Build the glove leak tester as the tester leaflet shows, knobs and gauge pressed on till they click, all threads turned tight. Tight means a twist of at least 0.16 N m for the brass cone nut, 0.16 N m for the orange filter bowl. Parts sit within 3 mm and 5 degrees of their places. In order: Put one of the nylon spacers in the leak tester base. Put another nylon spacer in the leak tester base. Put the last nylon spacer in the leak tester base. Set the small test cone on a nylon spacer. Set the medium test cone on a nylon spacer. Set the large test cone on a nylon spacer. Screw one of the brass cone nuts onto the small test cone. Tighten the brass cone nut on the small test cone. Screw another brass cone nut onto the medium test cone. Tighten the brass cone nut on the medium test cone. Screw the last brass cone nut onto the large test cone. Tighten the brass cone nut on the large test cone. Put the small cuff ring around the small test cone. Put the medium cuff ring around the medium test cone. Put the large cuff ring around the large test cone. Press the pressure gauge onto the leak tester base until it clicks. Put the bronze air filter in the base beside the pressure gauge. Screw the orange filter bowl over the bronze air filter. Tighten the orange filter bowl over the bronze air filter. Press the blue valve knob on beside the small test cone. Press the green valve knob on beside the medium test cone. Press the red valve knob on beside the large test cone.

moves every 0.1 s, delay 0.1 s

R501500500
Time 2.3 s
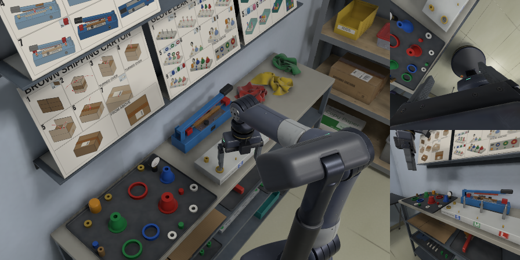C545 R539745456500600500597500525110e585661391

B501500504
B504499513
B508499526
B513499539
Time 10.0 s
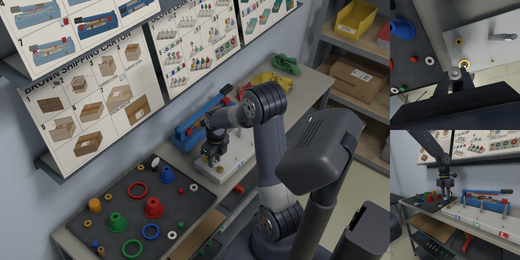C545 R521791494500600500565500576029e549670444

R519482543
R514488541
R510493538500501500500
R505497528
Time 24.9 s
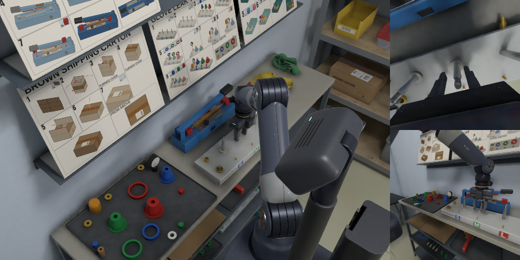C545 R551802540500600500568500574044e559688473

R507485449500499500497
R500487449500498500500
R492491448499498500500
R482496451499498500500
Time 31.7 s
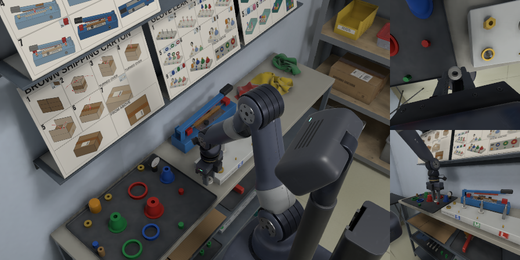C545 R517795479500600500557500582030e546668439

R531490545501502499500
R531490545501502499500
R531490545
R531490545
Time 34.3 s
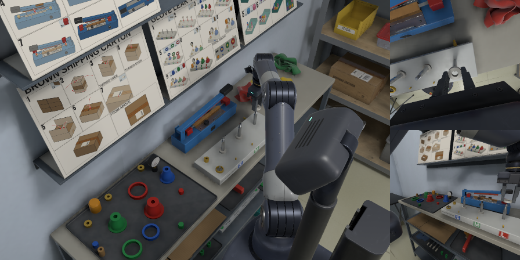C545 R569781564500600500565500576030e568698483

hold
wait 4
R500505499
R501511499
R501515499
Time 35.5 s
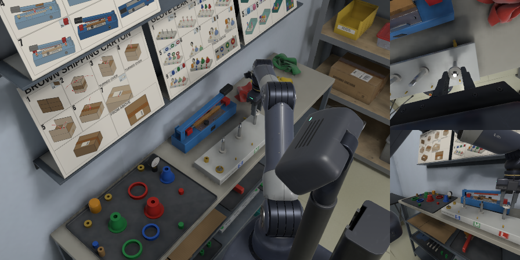C545 R569788563500600500565500576030e568700484

R500522499
R500525499
R500524499
R500518499
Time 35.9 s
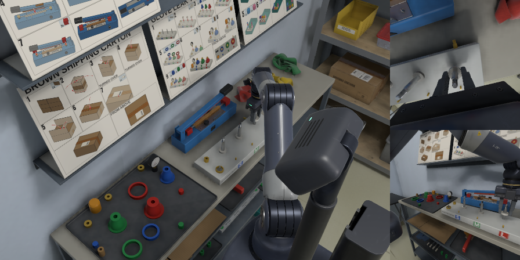C545 R569799563500600500565500576030e568704487

R500511499
R500505499
hold
hold
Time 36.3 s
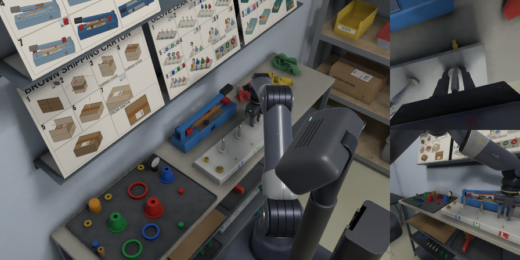C545 R569805563500600500565500576030e568707488

R500499499500500500513
hold
hold
hold
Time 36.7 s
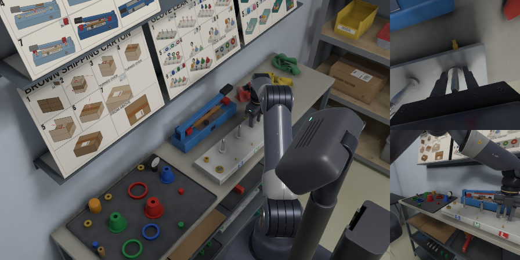C545 R569805563500600500565500576043e568707488

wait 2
R503493497
R507487493
R513484486
R516486478
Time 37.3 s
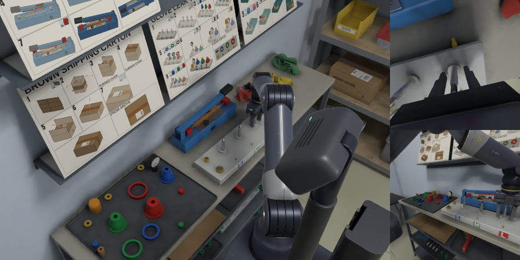C545 R570803563500600500565500576043e569704487

R507488472
R493491469
R478494465
R469496463
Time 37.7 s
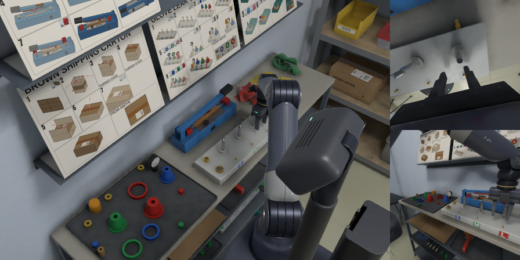C545 R573798553500600500565500576043e570694479

R466496461
R466496461
R466496461
R466496461
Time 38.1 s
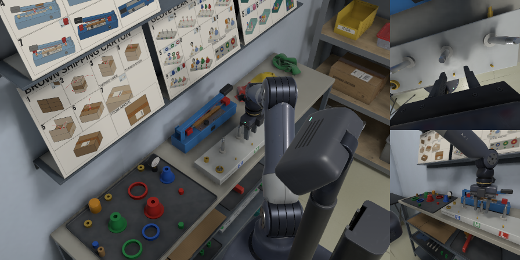C545 R559796535500600501565499576043e563684469

R467496461
R466497461
R465497462
R464497463499499500500
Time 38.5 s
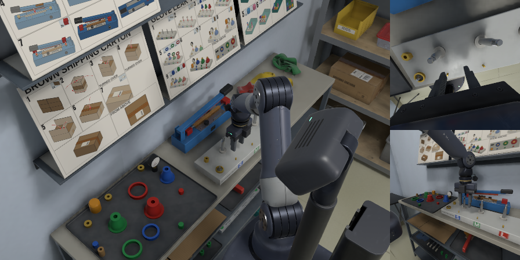C545 R544794518500600501565499576043e556676459

R462497467
R459498470
R457498475
R454499480
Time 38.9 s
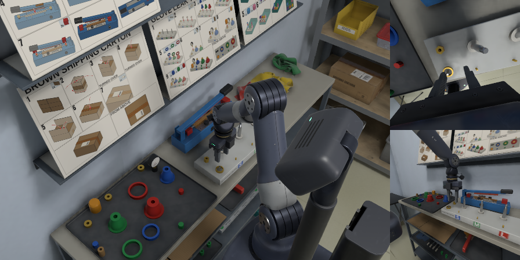C545 R527794503501600500564499577043e549673451

R452499485
R451499487
R450500488
R451500489500499501500
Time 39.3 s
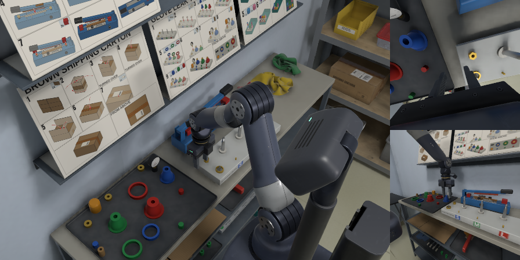C545 R506793495501600500564500577043e540674447

R455500490
R460499491
R471500493
R482500496
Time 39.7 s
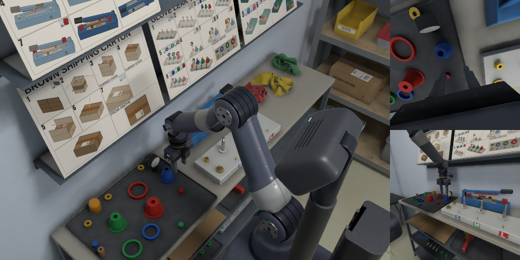C545 R486793490501600500564500577043e530678446

R492499498
R498499499
hold
hold
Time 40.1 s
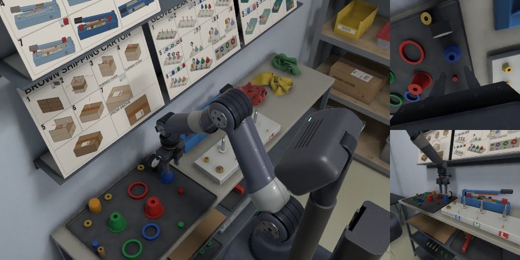C545 R481793489500600500564500577043e527679446

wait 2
R502499500
R503499500
hold
R501500500
hold
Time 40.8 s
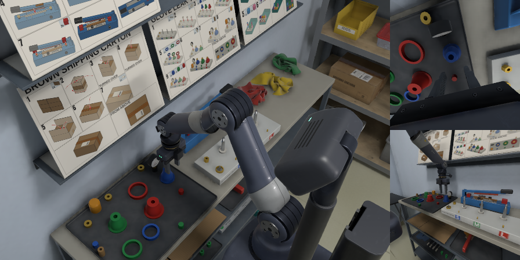C545 R481793489500600500563500577043e528679446

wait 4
R497506503
R493513506
R490517508
R489517509
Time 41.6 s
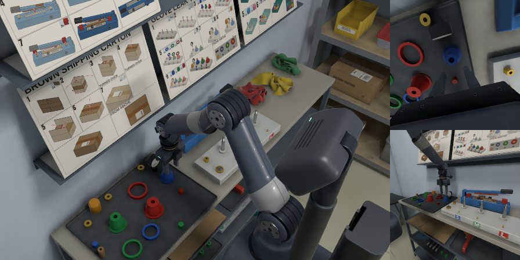C545 R479796491500600500563500577043e525681448

R491515507
R494511505
R497506503
hold
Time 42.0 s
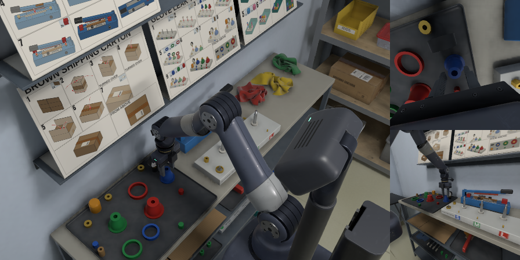C545 R475802494500600500563500577043e521687452

hold
R501499499500500500475
hold
R501499500
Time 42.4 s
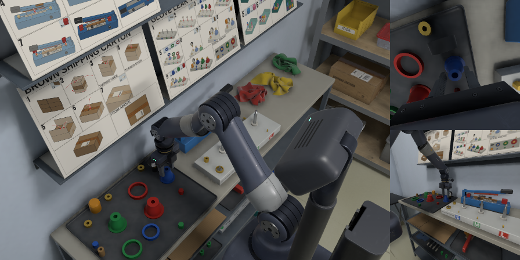C545 R475803494500600500563500577039e520687452

hold
hold
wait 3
R506493500
R512487501
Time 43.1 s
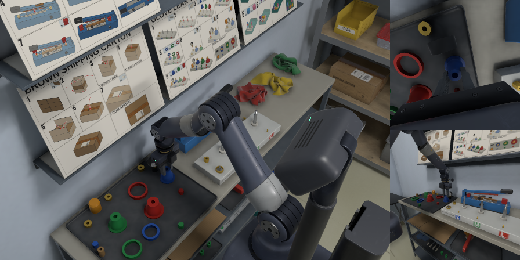C545 R475803494500600500563500577029e520687452

R525482503500501500500
R537479506
R542473511500501500500
R541469514500501500500
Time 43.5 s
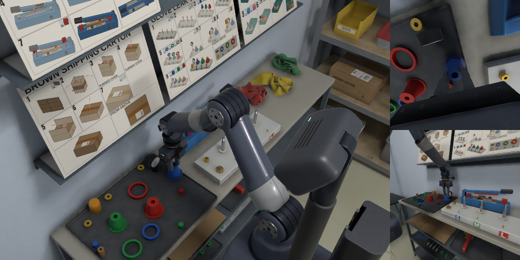C545 R485797496500600500564500577029e528681451

R539468516
R539467518500501500500
R539468520
R540470521500501499500
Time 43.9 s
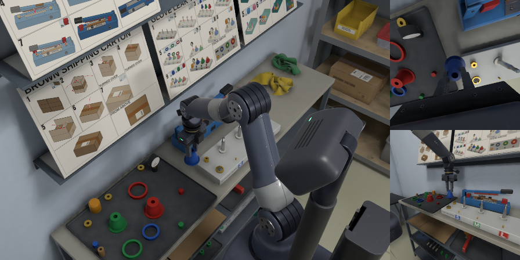C545 R500785502500600500565501576029e541674448

R541476524500502499500
R542481527
R540489526
R535494524501501500500
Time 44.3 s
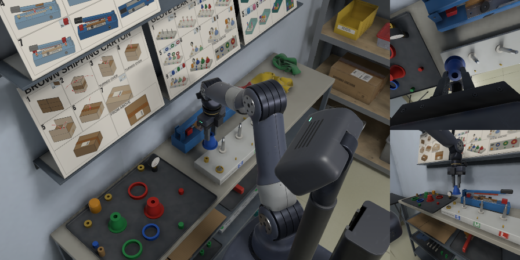C545 R520772514500600499567501575029e550671448

R526497519
R517499512500501499500
R508499506
hold
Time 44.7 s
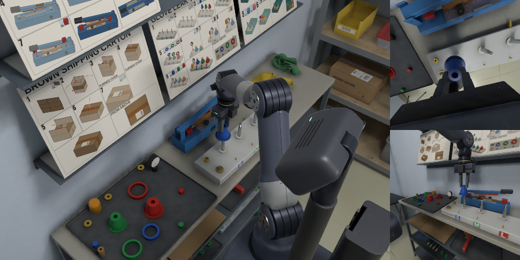C545 R532771522500600500568500574029e554672451

hold
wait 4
R500500499
hold
hold
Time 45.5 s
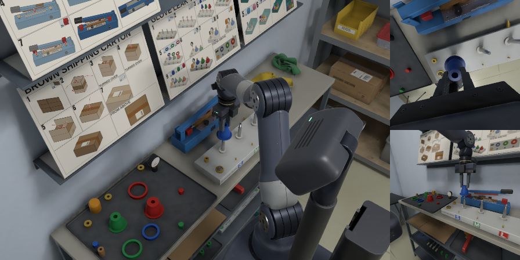C545 R532771523500600500568500574029e554672452

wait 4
R500505500
R500511500
R500514499
R500514499
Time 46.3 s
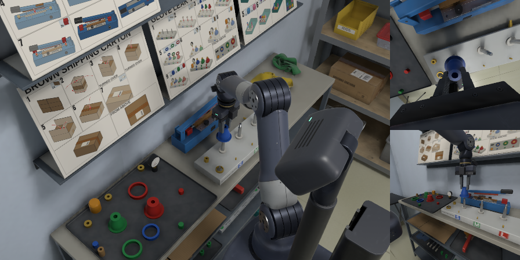C545 R532774523500600500568500574029e554673453

R500514499
R501515500
R501517499
R501520499
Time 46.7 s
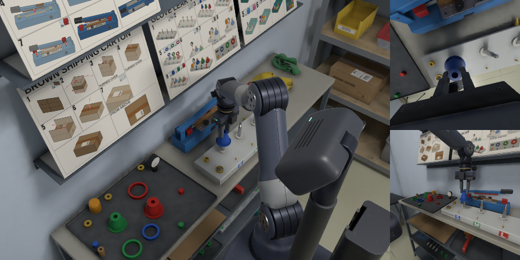C545 R532780523500600500568500574029e553675456

R500522499
R500522499
R500516499
R501510499
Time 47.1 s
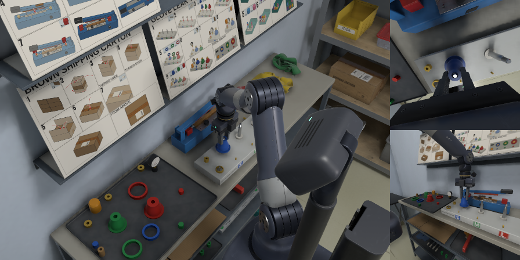C545 R532790523500600500568500574029e551678460

R501505499
hold
hold
R500500499500500500513
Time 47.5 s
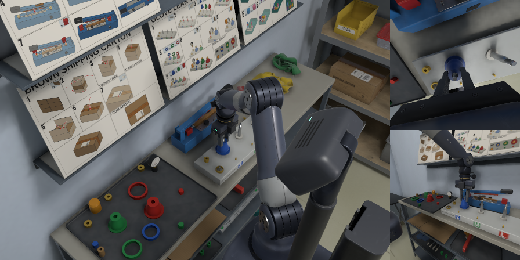C545 R532792523500600500568500574029e551679461

hold
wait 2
R501499500
hold
hold
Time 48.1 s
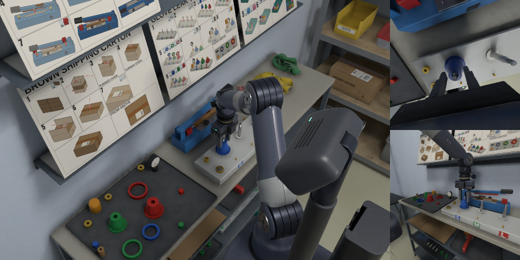C545 R532793523500600500568500574042e551679462

hold
R500490499
R500480499
R499472498
R496470496500499500509
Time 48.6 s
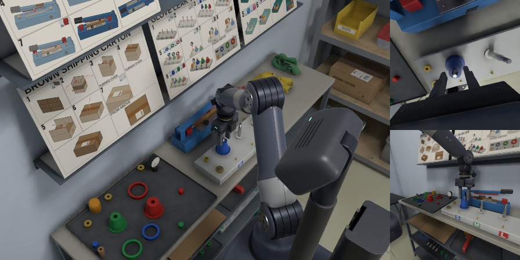C545 R532788523500600500568500574042e552678459

R487479487
R477492478500498500500
R469501471500497500500
R464504467500496500500
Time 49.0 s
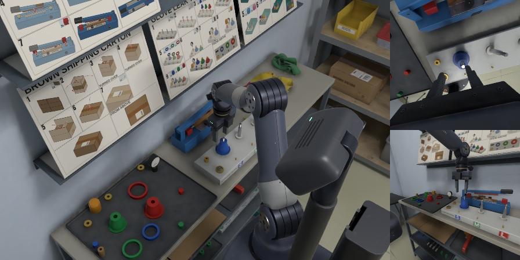C545 R526780517500600500566500575051e551673452

R462505465500496500500
R462505464500496501500
R462506463499496501500
R462506463499496500500
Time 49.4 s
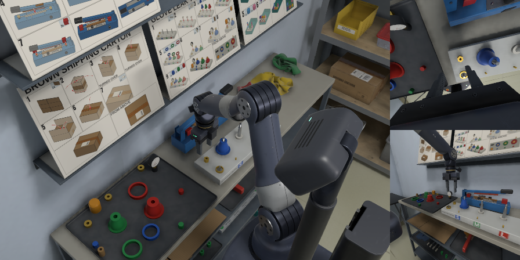C545 R510782502500600501562499579051e545672446

R462506465500497500500
R462506465500497501500
R462506464500496501500
R462505464499496501500
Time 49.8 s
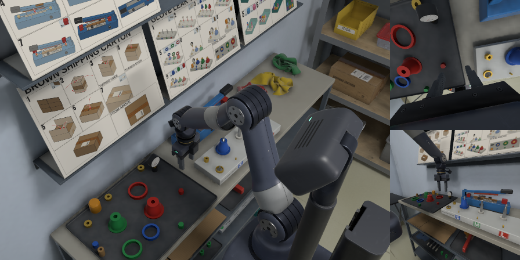C545 R493785486500600500558499582051e537672440

R462505464499496500500
R462506465500496500500
R461506464500496501500
R462506465499496501500
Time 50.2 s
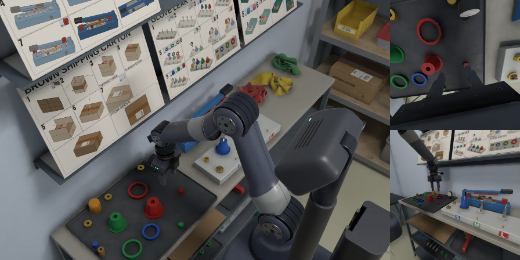C545 R476788470501600500552499585051e529674435

R463505465499496501500
R462506465500496500500
R462506465500496500500
R463505466500496501500
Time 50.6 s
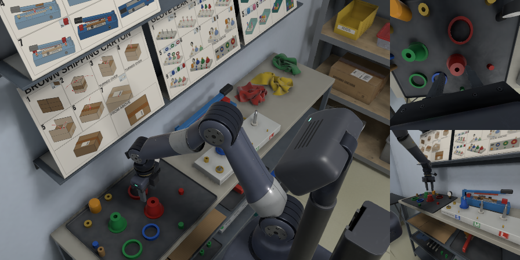C545 R461790456500600500548500588051e519678429

R465504467500497501500
R470504471499497501500
R478504479
R487502487500499500500
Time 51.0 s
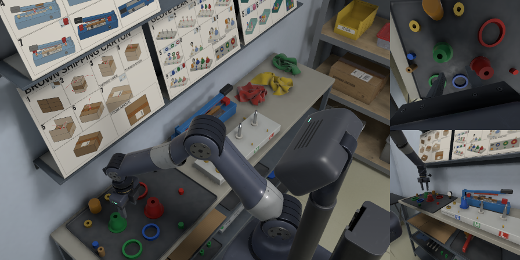C545 R443793440500600500543500590051e509684423

R494500494
R499499499
R501499501
hold
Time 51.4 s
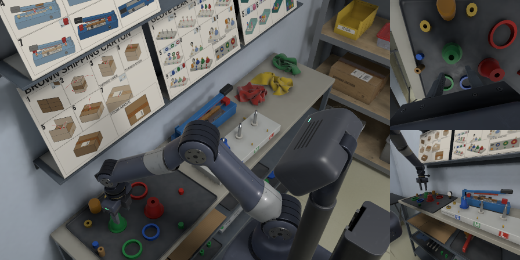C545 R439793436501600500542499591051e506686422

hold
hold
R502499501
R503498501
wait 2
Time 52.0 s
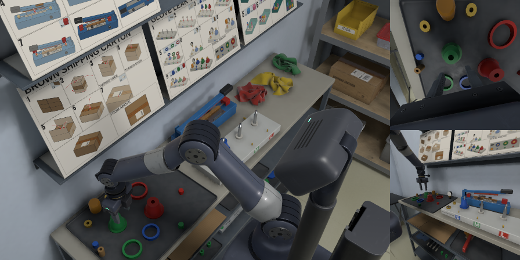C545 R440793437500600500542500591051e507685422

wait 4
R496506502
R491513504
R488517506
R488517506
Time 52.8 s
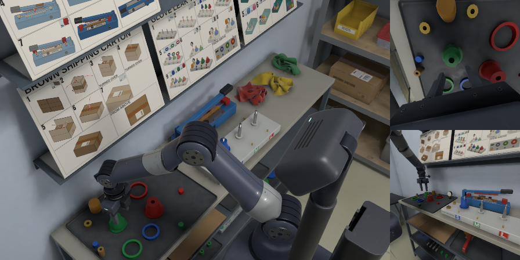C545 R438796437501600500542500591051e504688423

R490515505
R493511503
R497505502
hold
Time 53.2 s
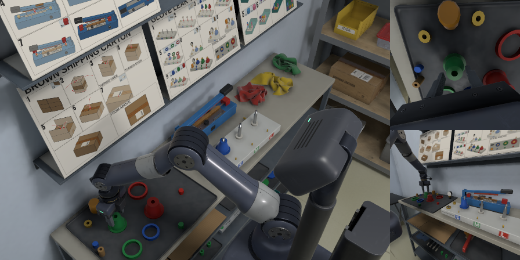C545 R433803439501600500542500591051e499694424

hold
R501499500500500501475
hold
hold
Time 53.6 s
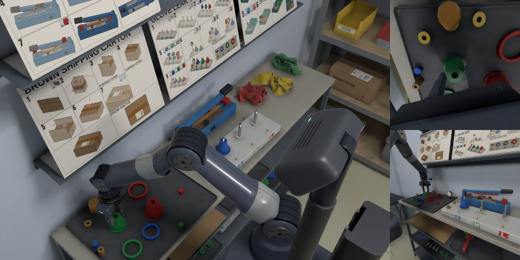C545 R432803440500600500542500591041e499694424

hold
hold
hold
R506492500
R512485500
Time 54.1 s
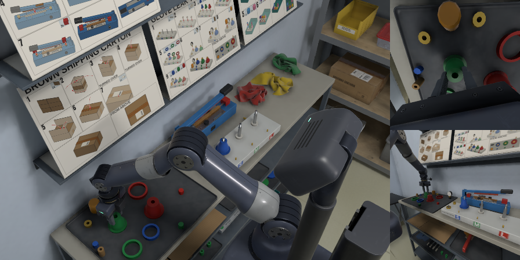C545 R433803440500600500542500591036e499694424

R523478501
R534473501500501500500
R542470501500502500500
R544470502500502499500
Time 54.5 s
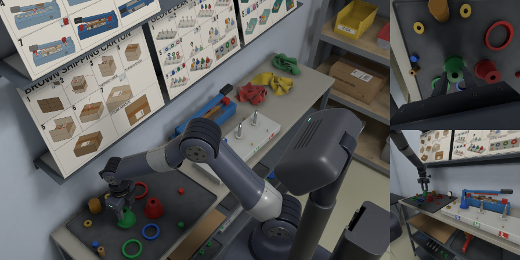C545 R441795440499600500542500591036e507685424

R544471504500502499500
R544473507
R544476513499502500500
R543478520499503500500
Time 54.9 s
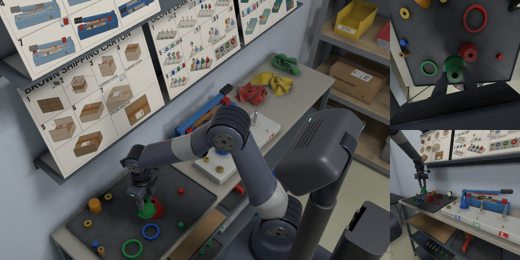C545 R463782442500600500545500589036e525673422

R541482528500503499500
R538486533501503499500
R536489537500503499500
R534491538500503500500
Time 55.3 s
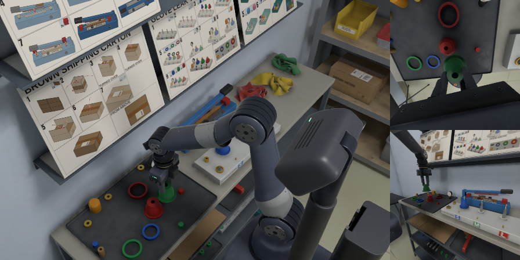C545 R478775453500600500549500587036e539666423

R534492539500503500500
R535492539501503499500
R535492540501503499500
R534492540500503500500
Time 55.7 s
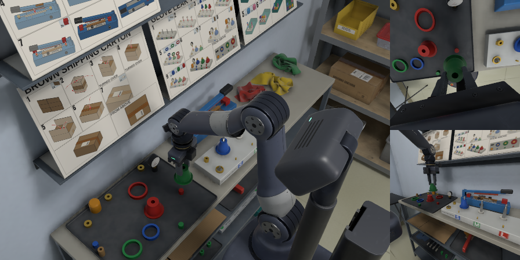C545 R494771472500600500553500585036e546665426

R534492539500503500500
R533492539501503499500
R534493541501503499500
R533495540500503500500
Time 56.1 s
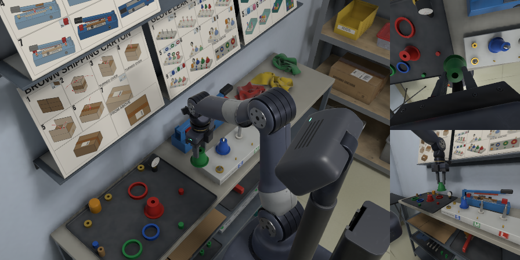C545 R509768489500600500557500582036e551665431

R533497540500503500500
R533498541501503499500
R532501541501503499500
R532502541500503500500
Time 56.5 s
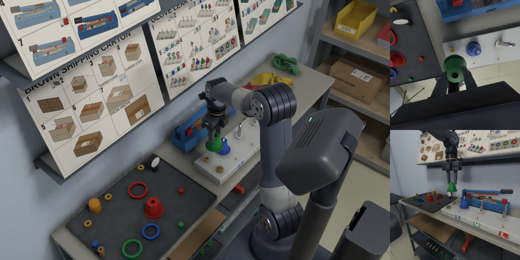C545 R523767507500600500561500580036e553667439

R532504540500503500500
R531504540501503500500
R531504541501503500500
R530504540501503500500
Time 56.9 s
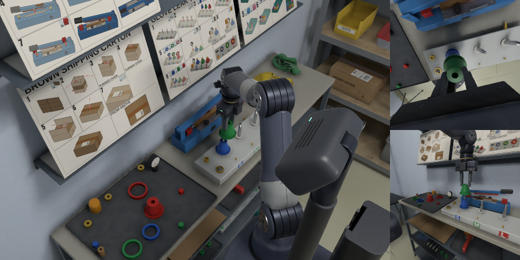C545 R537768525500600500564501577036e556672451

R529504537500503499500
R526504532500503499500
R519503524
R512501515501501500500
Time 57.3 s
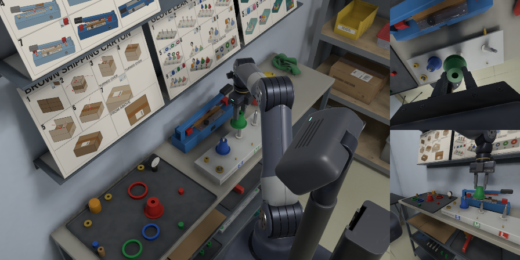C545 R549771541500600499567500574036e559679463

R505499507
hold
hold
hold
hold
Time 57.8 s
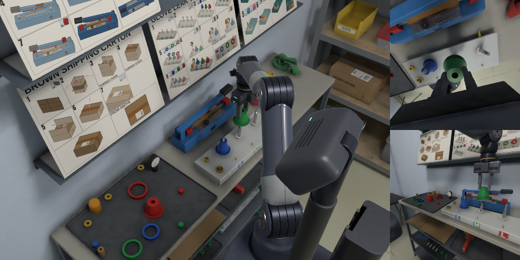C545 R550771544500600500568500574036e560681466

hold
R499500498
hold
R499499498
hold
